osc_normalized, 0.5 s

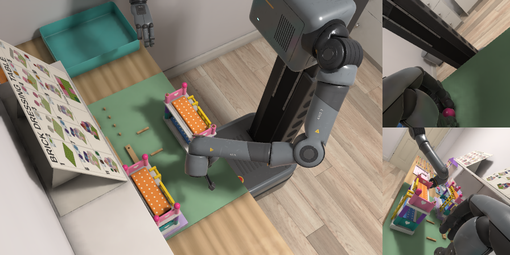R 428 -314 248, 10 32 -94, 27 90 34, 22, tips 17 28 123, 25 66 124, 6 66 124, -13 40 66. L 424 145 28, 8 -24 -97, 95 30 1, 11, tips 17 -33 123, 25 -61 124, 6 -62 124, -13 -40 64. Base. Camera 860 647 1415, -29 -41 -86, -87 49 6

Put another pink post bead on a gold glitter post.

[0.000, 0.000, 0.000, 0.000, 0.000, 0.000, 0.54, 0.000, 0.000, 0.000, 0.000, 0.000, 0.000, 0.000, 0.000, 0.000, 0.000, 0.000, 0.000, -0.060, 0.047, 0.261, -0.010, 0.008, 0.057, 1.00, -0.002, 0.012, 0.005, 0.000, 0.000, 0.000, 0.000, 0.000, 0.000, -0.001, -0.004, -0.030, 0.000, 0.000, 0.000]
